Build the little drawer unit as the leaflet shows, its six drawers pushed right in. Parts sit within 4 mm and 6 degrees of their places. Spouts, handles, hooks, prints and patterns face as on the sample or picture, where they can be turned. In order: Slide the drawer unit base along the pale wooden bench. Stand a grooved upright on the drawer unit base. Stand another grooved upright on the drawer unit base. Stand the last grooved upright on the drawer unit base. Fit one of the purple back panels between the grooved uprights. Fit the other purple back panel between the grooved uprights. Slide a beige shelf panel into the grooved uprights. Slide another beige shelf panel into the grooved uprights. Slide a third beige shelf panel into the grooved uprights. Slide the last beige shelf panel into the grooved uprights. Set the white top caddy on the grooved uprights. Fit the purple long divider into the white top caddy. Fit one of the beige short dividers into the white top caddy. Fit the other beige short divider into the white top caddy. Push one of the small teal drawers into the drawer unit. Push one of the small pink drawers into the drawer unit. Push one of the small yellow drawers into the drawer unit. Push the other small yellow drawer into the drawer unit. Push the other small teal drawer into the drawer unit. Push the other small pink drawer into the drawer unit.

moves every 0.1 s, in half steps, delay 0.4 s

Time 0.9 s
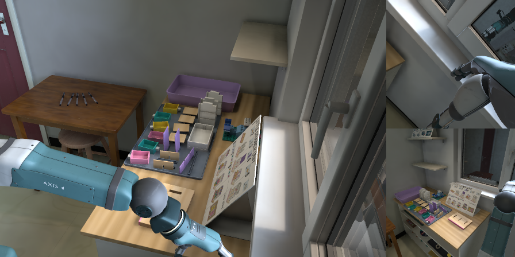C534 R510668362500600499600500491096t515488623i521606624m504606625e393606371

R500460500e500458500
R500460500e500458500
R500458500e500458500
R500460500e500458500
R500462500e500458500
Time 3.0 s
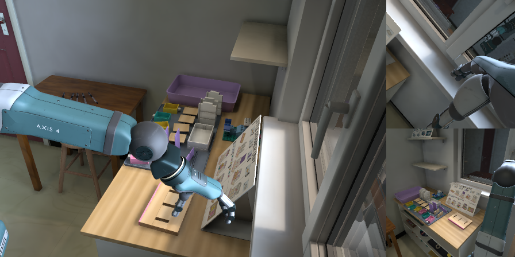C534 R508643379500600499600500499096t515488623i521606624m504606625e392580376

R499500501 B526502579
B526502580
B526502578
B525502576
B524502571
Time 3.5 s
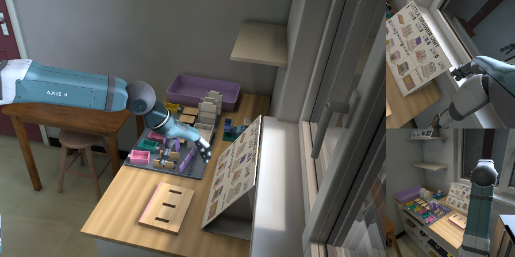C534 R495643429500600499597500524096t515488623i521606624m504606625e384580395

B522502565
B519501557
B516501548
R501500497 B512501539
B509501528
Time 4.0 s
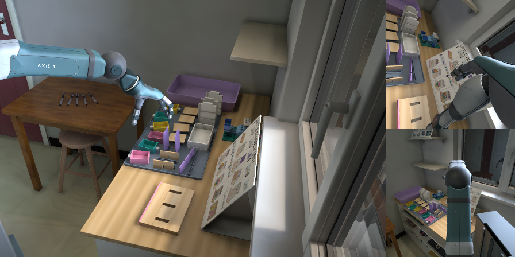C534 R467643478500600499586500551096t515488623i521606624m504606625e369580415

B505501516
R502498500 B502500504
B503500497
B506500491
B510500485
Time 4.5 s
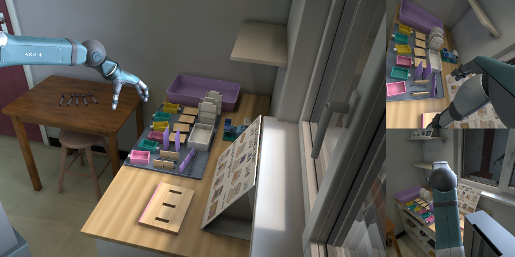C534 R447643499501600499578500563096t515488623i521606624m504606625e358580424

R498500500 B513500478
B517500473
B520500468
B523500463
R500500500 B527499457
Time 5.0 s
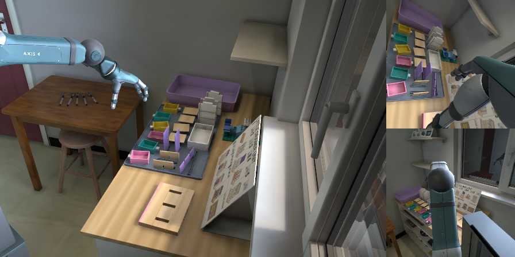C534 R447643498500600499579500561096t515488623i521606624m504606625e356580425

B530499452
R500500500 B533499448
B536498443
B539498437
R500500500 B541497435
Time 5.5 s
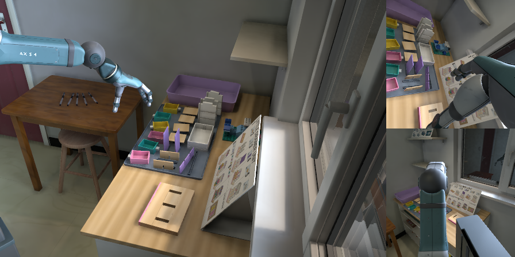C534 R451643491500600499587500550096t515488623i521606624m504606625e351580430

B543497432
B546497428
R500500500 B548496426
B550496422
B552496421
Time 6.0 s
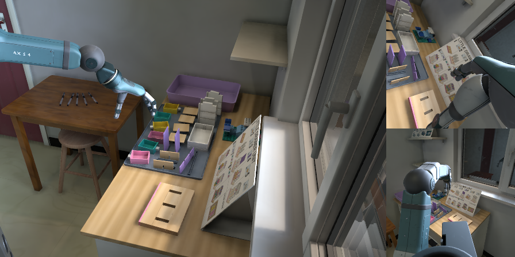C534 R455643478500600499595500530096t515488623i521606624m504606625e345580440

R501500499 B554496419
B554495417
B555495415
B556495416
B557495415
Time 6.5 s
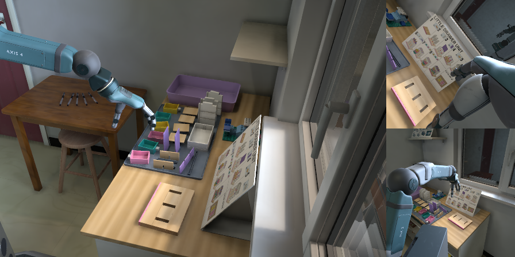C534 R456643460500600499600500502096t515488623i521606624m504606625e340580454

B557495414
B557495414
B558495414
R500500500 B557495414
B557495415
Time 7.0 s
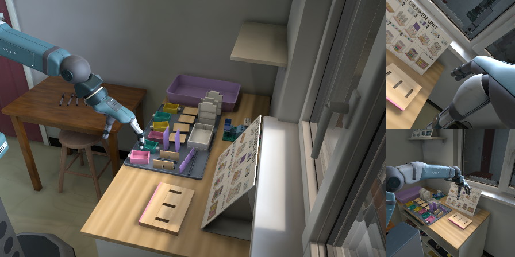C534 R452643441500600499595500470096t515488623i521606624m504606625e340580472

B556495416
B555495417
B554495419
B552495422
B550495425
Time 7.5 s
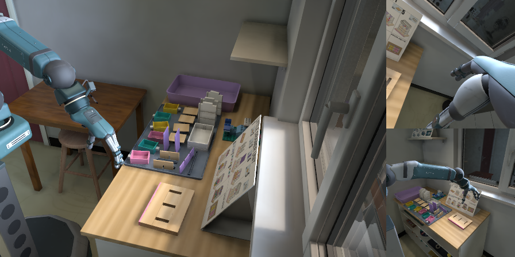C534 R441643424499600499581500441096t515488623i521606624m504606625e345580489

B549496428
B547496431
B545496433
B542496437
R500500500 B539497444
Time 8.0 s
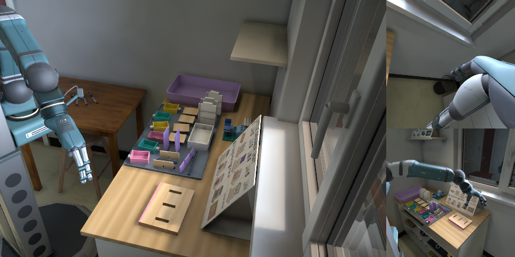C534 R426643412499600499559500420096t515488623i521606624m504606625e354580504

B537497448
B534497453
B532498457
B528498464
B525498467
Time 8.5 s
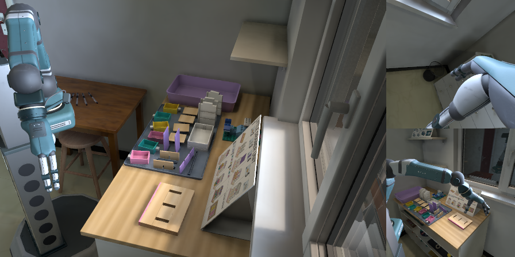C534 R413643406499600500538500407096t515488623i521606624m504606625e365580513

R500500500 B521499472
B518499478
B515499482
B512499485
R500500500 B508499490
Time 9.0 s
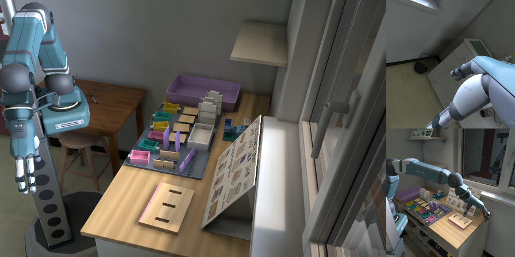C534 R402643404499600500522500402096t515488623i521606624m504606625e374580517

B504499494
hold
hold
B500500500 E501500
E514506
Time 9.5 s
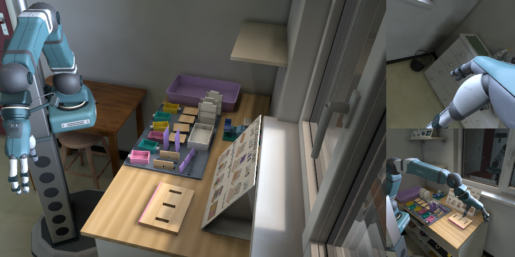C534 R400643404499600500516500401096t515488623i521606624m504606625e379580519

E539516
E565526
E575530
E562525
hold
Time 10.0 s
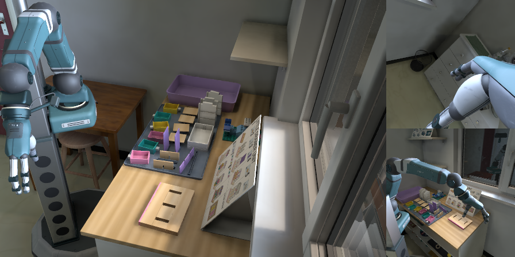C534 R400643404499600500516500401096t515488623i521606624m504606625e379580519

hold
hold
hold
hold
hold
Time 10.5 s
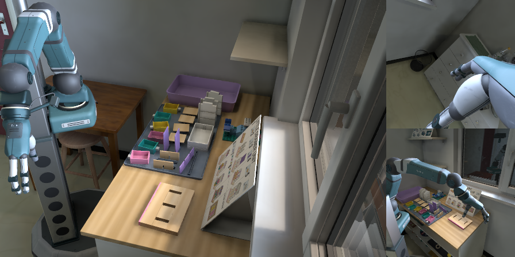C534 R400643404499600500516500401096t515488623i521606624m504606625e379580519

hold
Rt514505501m500487501
Rt515513502i501489503m500485501
Rt513527504i502486504m499487501
Rt507527502i503485503m499486499
Rt506526500i502485502m500486499
Rt506526497i500485501m501486498
Rt506525495i499485500m501486497
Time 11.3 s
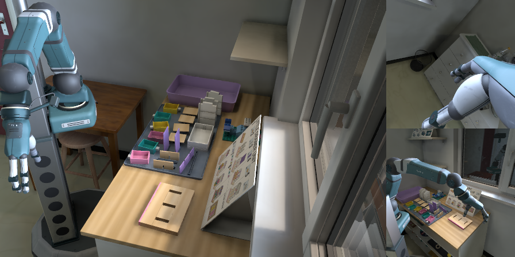C534 R400643404499600500516500401091t526493624i521603625m504596626e379580519

Rt505520495i499485499m501487496
Rt504513495i499486498m500487495
Rt504508496i498486497m500488495
Rt503504497i498486496m500488494
Rt503502498i499486495m501489493
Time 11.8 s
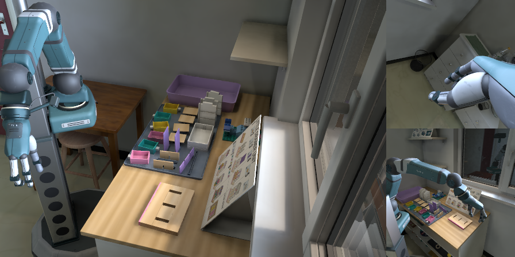C534 R400643404499600500516500401027t537534624i523578629m504575624e379580519

Rt499501500i500496500m500493500
Rt503500499i499493497m500490492
Rm500490492
Rm500490492
Rt502500499m500491491
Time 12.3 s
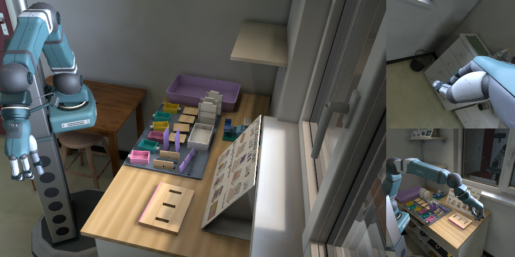C534 R400643404499600500516500401000t543549618i521555624m505555615e379580519

Rt502500500m500492491
Rt502500499m500492490
Rt502500500m500493490
Rt502500499m500494490
Rt502500500m501495490
